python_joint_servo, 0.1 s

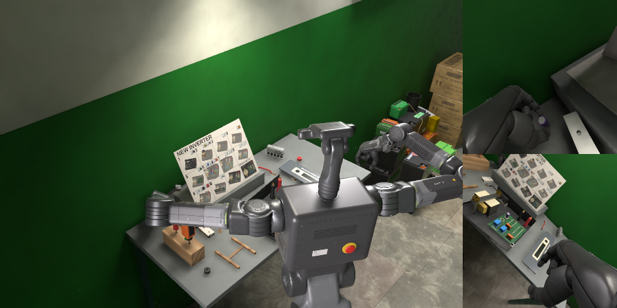R joints 67 89 -55 116 107 -65 -20, 372 -350 271, 0 0 -100, 71 71 0, 23, tips 15 21 124, 15 73 126, 7 43 74, -10 40 66, -21 40 59. L joints 85 72 -120 77 71 -19 58, 503 531 34, 12 -21 -97, -88 -47 0, 13, tips 15 -27 125, 15 -66 126, 6 -43 74, -10 -40 66, -21 -39 59. Torso joints 366. Base. Camera -972 499 1375, 80 -16 -57, -20 -98 -1
right.servo_j([1.166, 1.562, -0.961, 2.023, 1.861, -1.138, -0.348])
right.gripper.move(0.023)
right.move_thumb(0.015, 0.021, 0.124)
right.move_index(0.015, 0.073, 0.126)
right.move_middle(0.007, 0.043, 0.074)
right.move_ring(-0.010, 0.040, 0.066)
right.move_little(-0.021, 0.040, 0.059)
left.servo_j([1.489, 1.256, -2.093, 1.340, 1.236, -0.337, 1.015])
left.gripper.move(0.013)
left.move_thumb(0.015, -0.027, 0.125)
left.move_index(0.015, -0.066, 0.126)
left.move_middle(0.006, -0.043, 0.074)
left.move_ring(-0.010, -0.040, 0.066)
left.move_little(-0.021, -0.039, 0.059)
torso.move(0.366)
base.move(0.000, 0.000, 0.000)

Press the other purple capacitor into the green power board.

right.move_index(0.015, 0.073, 0.125)
right.move_little(-0.021, 0.039, 0.058)
left.gripper.move(0.006)
left.move_thumb(0.015, -0.032, 0.125)
left.move_index(0.015, -0.060, 0.126)
left.move_middle(0.006, -0.044, 0.074)
